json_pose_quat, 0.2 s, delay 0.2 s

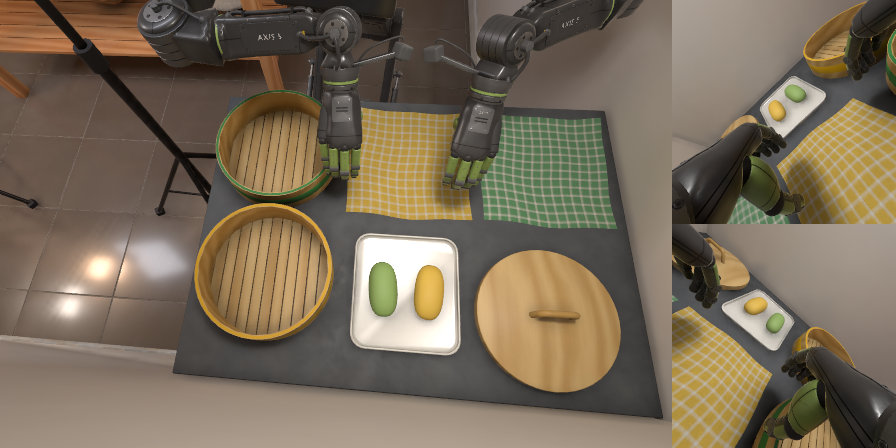R 445 116 110, 1 0 -100, 98 21 1, 70, tips 14 4 124, 21 89 126, 4 89 125, -12 90 122, -27 92 108. L 422 313 107, -1 -1 -100, -100 1 1, 70, tips 15 -4 124, 21 -89 126, 4 -89 125, -12 -90 122, -28 -92 108. Base. Camera 803 195 742, -31 -11 -94, -22 98 -4
{"right": {"position": [0.445, 0.116, 0.110], "rotation": [0.002, 0.628, 0.778, 0.005], "gripper": 0.070, "thumb": [0.014, 0.004, 0.124], "index": [0.021, 0.089, 0.126], "middle": [0.004, 0.089, 0.125], "ring": [-0.012, 0.090, 0.122], "little": [-0.027, 0.092, 0.108]}, "left": {"position": [0.422, 0.313, 0.107], "rotation": [0.004, 0.703, -0.711, -0.001], "gripper": 0.070, "thumb": [0.015, -0.004, 0.124], "index": [0.021, -0.089, 0.126], "middle": [0.004, -0.089, 0.125], "ring": [-0.012, -0.090, 0.122], "little": [-0.028, -0.092, 0.108]}, "base": [0.000, 0.000, 0.000]}

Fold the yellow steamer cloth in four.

{"right": {"position": [0.389, 0.136, 0.087], "rotation": [0.000, 0.628, 0.778, 0.000], "thumb": [0.015, 0.004, 0.124], "middle": [0.004, 0.090, 0.125]}, "left": {"position": [0.364, 0.333, 0.082], "rotation": [0.006, 0.703, -0.711, -0.001], "middle": [0.004, -0.090, 0.125], "little": [-0.028, -0.091, 0.108]}, "base": [0.000, 0.000, -0.001]}
